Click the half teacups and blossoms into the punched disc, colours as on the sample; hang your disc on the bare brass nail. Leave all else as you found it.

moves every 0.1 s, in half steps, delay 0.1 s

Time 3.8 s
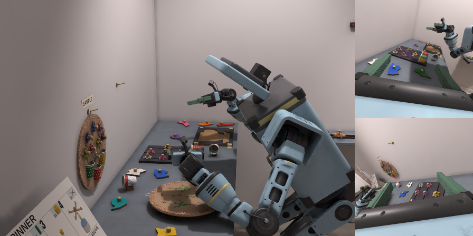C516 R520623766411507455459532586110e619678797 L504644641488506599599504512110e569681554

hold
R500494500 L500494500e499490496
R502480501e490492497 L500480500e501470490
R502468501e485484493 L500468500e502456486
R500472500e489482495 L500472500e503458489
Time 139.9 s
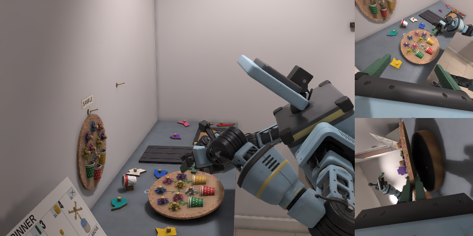C516 R514665627474523406506597522008e593667718 L515620535471557577594500535110e589627460

hold
hold
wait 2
R502502499
hold
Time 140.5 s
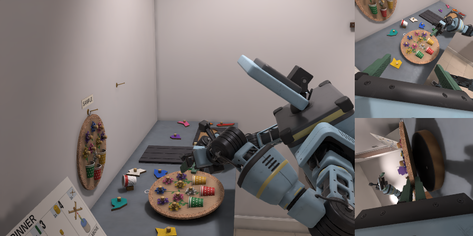C516 R514666627474523406506597522008e593667718 L515620535471557577594500535110e589627460

hold
hold
R500502500 Le493514504
Le478540512
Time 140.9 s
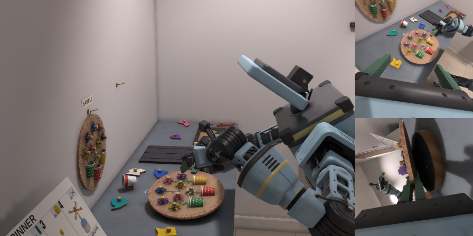C516 R514666626473523406506597522008e593667718 L515620535471557577594500535110e589627460

Le467556519
Le461560526
Le459560532
Le457560537
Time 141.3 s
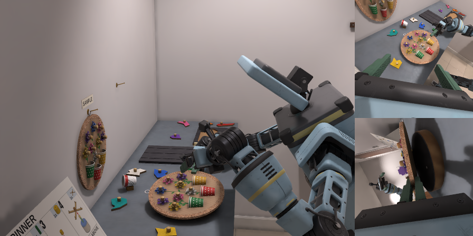C516 R514666626473522406506597522008e593668718 L515620535471557577594500535110e583637464

Le459550538
Le458548542
Le454546549
Le455542551
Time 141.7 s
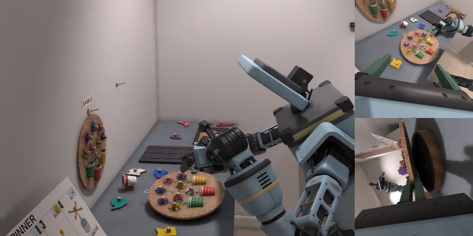C516 R514666627473522406506597522008e593667718 L516620535471557577594499535110e574649472

Le455536553
L500500500e456532558
Le457526560
R500498500 L499496502e461518555
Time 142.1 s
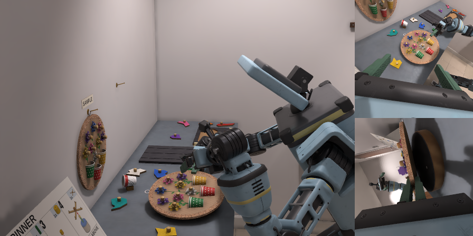C516 R514666626473522406506597522008e593667718 L516620535472557577594499535110e564658484

R500484500 L498488514499500504500e473500527
R500464500502500501500 L498474529498498508500
R499438504500500513500 L498458549495498511500
R497422510499500523500 L495448565493498515500
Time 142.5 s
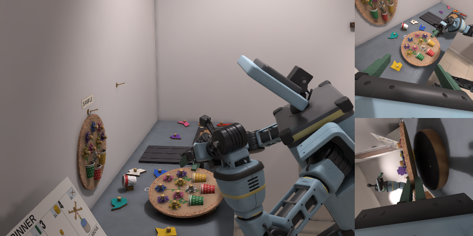C516 R514661626473524407505597524008e592665719 L515616540469557576593503536110e558658491

R496434513499500525500 L494452563495496517500
R496454513499498523500 L497462553495496515500
R496464513500498521500 L496468547496498513500e460482549
R495462517499500523500 L494466555495498517500e443488593
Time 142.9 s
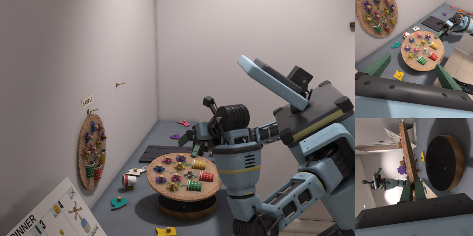C516 R513648629470520407488596525008e591661721 L514606553460557572591516538110e550650495

R494458527500500529500 L492458575494496521500e442480602
R493458538500500534500 L492454589492496527500e457466581
R492462539502500536500 L493456594489494528500
R492468541502500536500 L492460596489494530500
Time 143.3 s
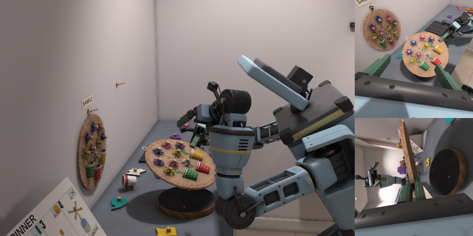C516 R512639636467514407467591526008e592661723 L512597570449553568586533539110e539645514

R491474543502500536500 L490466595491496531500
R491476545502500536500 L492470598491496531500
R491480545502500536500 L491472600491494531500
R490484547502498534500 L493476600491494529500
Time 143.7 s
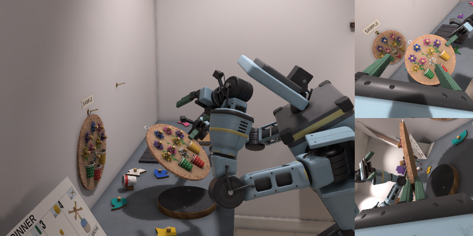C516 R510634645464507407443578528008e594662723 L511590591435545561574555538110e534636525

R491486550500498534500 L493480600491496529500
R491488550500500535500 L493482600490496526500
R491490552502500536500 L492486602491496524500e497468560
R490492553502500536500 L493488600493496523500e501482567
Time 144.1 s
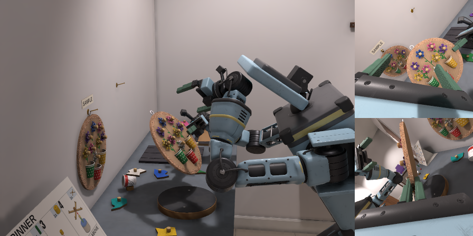C516 R508631656464499407425560528008e596665722 L509585613425535556560571536110e532629538

R490492555502500536500 L495492594494498521500e509508588
R489492557502500534500 L497496580495498517500e515524590
R488490561502500534500 L497498558497498510500e515522567
R488490559501500532500 L498500533498498506500e512516543
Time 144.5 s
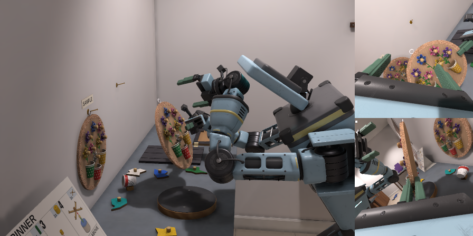C516 R506629669466493406412537529008e595667720 L508584633419526552548581534110e533629556

R492490548499500523500 L498500512e506510521
R495496530500500515500 Le502506507
R498496514
hold
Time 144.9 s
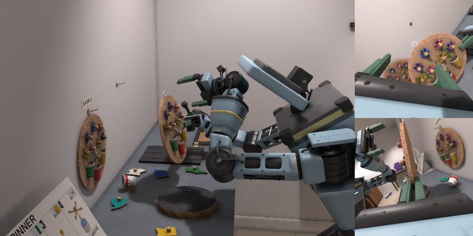C516 R505628678468488406407522529008e592666719 L507584635418525552547582534110e535631562

hold
hold
Re505490510
Re511478524
Re514470531
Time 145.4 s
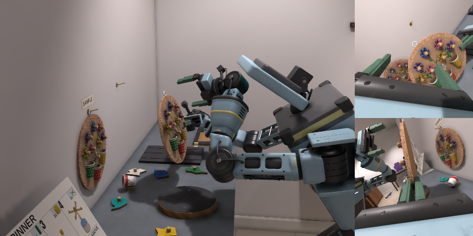C516 R504628678468488406407523529008e593665720 L507584635418525552547582534110e535631562

R500500500e514468531
Re512466529
Re511466526
Re510466524
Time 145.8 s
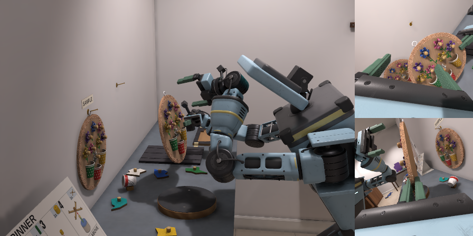C516 R504628678468488406407523529008e596658727 L507584635418525552547582534110e535631562

R500500500500500500500e508466521
Re506464521
Re506470516
hold
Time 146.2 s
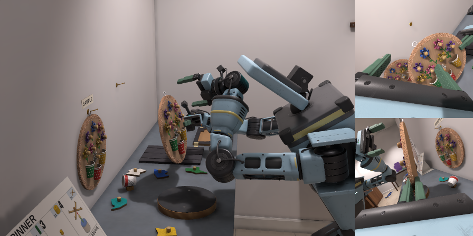C516 R504628678468488406407523529008e598650732 L507584635418525552547582534110e535631562

hold
hold
B502499500
B507494500
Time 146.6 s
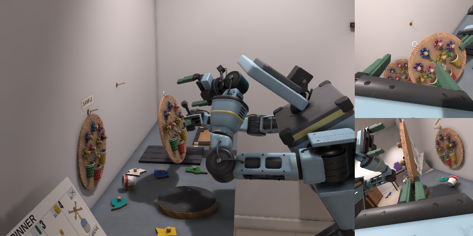C516 R504628678468489406407523529008e598648733 L507584635418525552547582534110e535631562

B514487500
B521481500
B527475501
B532471501
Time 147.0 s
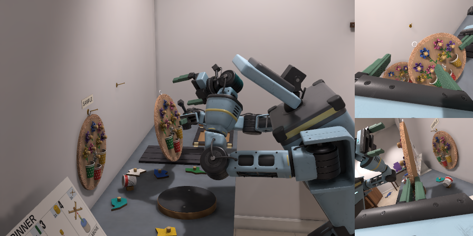C516 R499628685468489406407523529008e593648739 L502583642418525552547582534110e531631568

B536468501
B537467500
B537466500
B536467500
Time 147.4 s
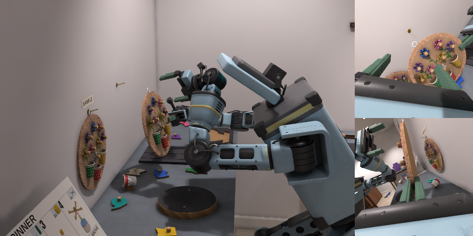C516 R485628702468489406407523529008e580648754 L488584659418525551547582534110e518631583

B533470501
B529474501
B523479500
B517485500
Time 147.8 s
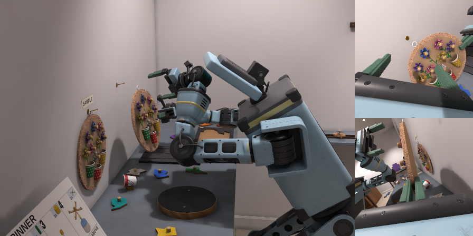C516 R473628716468489406407523529008e568648770 L476584674418526551547582534110e506631599

B510492500
hold
L504498495
hold
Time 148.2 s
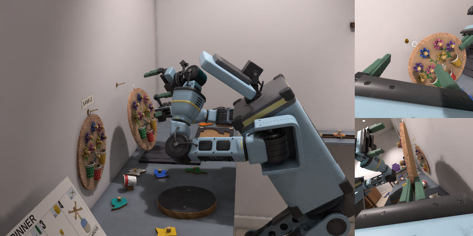C516 R470628720468489406407523529008e564648775 L473584677418525551547582534110e501631604

hold
hold
hold
hold
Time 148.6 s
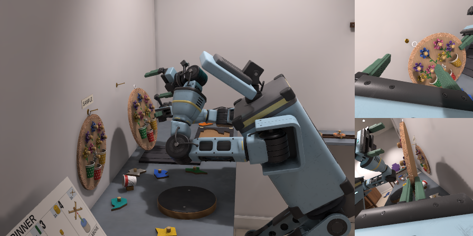C516 R470628720468489406407523529008e564648775 L474584677418525551547582534110e502631603

R489490503
R477482508
R468480509499500502500
R463482512
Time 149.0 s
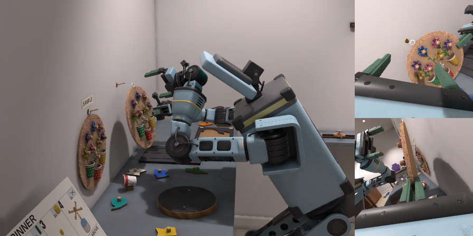C516 R467626721468489406407522529008e561647774 L474584677418525551547582534110e502631604

R461492511497502503500
R460502509
R460508507
R461508505
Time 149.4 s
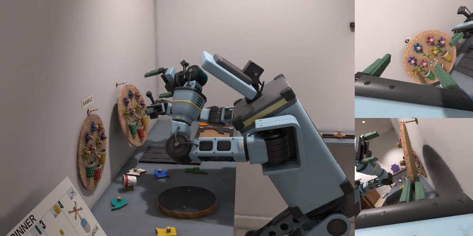C516 R458625723468488406407521529008e553645769 L474584677418525551547582534110e501631604

R469506505
R478504504
R489502503
R496500499
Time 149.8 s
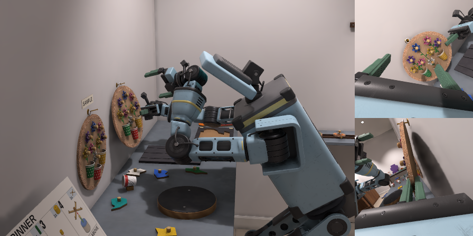C516 R452626724468488406407521529008e546644764 L474584677418525551547582534110e501631604

hold
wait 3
R501498502
hold
hold
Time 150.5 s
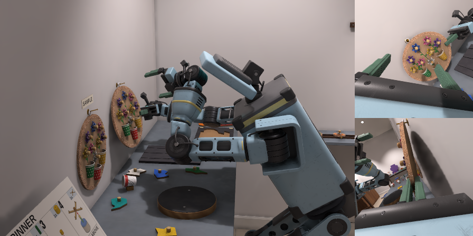C516 R452626724468488406407521529008e546643763 L474584677418525551547582534110e501631604

hold
R500500500
R500504500
R500508500
R500508500
R500508500
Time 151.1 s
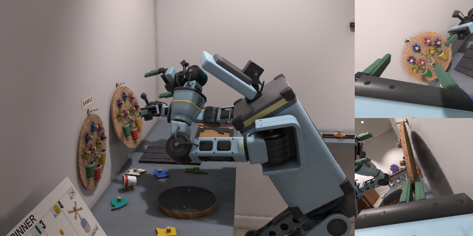C516 R452627724468488406407521529008e546644763 L474584677418525551547582534110e501631604

R500498500
hold
hold
hold
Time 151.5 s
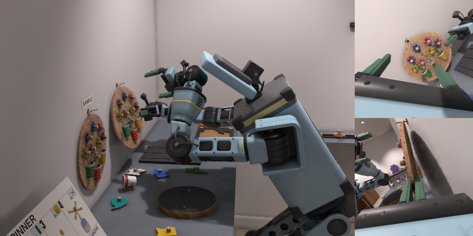C516 R452627724468488406407521529008e546644763 L474584677418525551547582534110e501631604

hold
hold
R500500500500500500520
hold
hold
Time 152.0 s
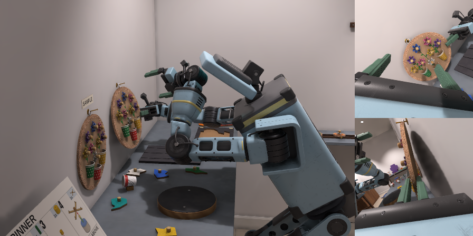C516 R452627724468488406407521530022e546644763 L474584677418525551547582534110e501631604

hold
R500500500500498500520
hold
hold
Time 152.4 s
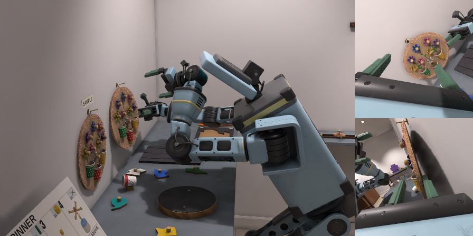C516 R452627724468488406407521529047e545644763 L474584677418525551547582534110e501631604

hold
R501500498500500500520
hold
hold
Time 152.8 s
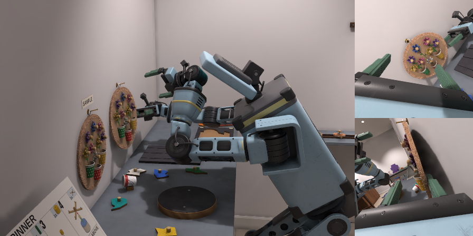C516 R452627724468488406407521529067e545644763 L474584677418525551547582534110e501631604

hold
R501500502500500500512
R503500505
R505502512
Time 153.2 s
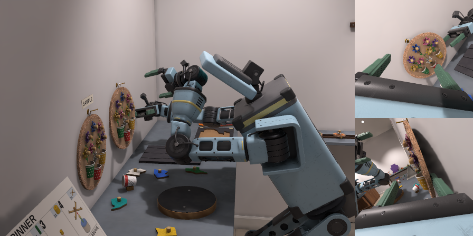C516 R452627724468488406407521529080e545644763 L474584677418525551547582534110e501631604

R507504525
R516506543
R527508562
R545508566
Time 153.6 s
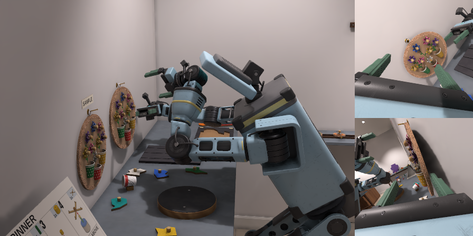C516 R455628731468488406407521529080e547643764 L474584677418525551547582534110e501631604

R572506547
R589506525
R589502510499500502500
R574500503
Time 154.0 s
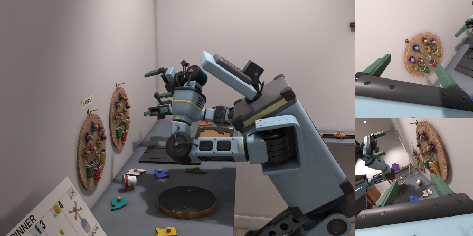C516 R471630740468488406407521529080e561646774 L474584677418525551547582534110e501631604

R554502500
R532502499
R513500500
hold
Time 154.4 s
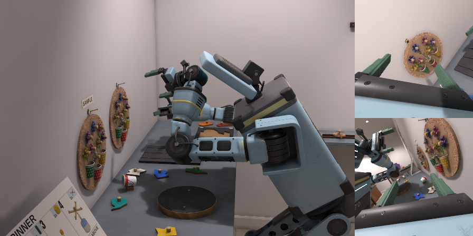C516 R481630740468488406407521529080e574647780 L474584677418525551547582534110e501631603

R500500500
hold
hold
hold
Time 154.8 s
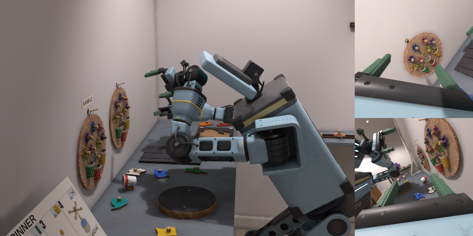C516 R481630740468488406407521529080e574647780 L474584677418525551547582534110e501631604

hold
hold
hold
hold
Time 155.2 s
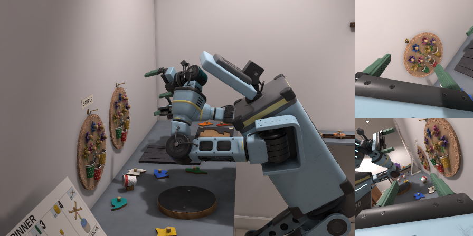C516 R481630740468488406407521529080e574647780 L474584677418525551547582534110e501631604

done
